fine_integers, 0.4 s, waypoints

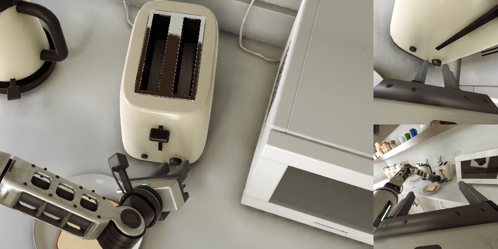R 313 -94 1189, 22 97 -7, 97 -23 -3, 110. L 498 424 954, 70 47 -54, 72 -48 50, 35. Camera 300 90 1855, 26 40 -88, 89 -46 5
31305,-9355,118923,-14443,-11116,-13129,11000,49820,42396,95381,22316,15853,14958,3523

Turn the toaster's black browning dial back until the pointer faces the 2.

31302,-9353,118925,-14443,-11114,-13131,11000,49906,42498,95386,22681,15888,14885,3513
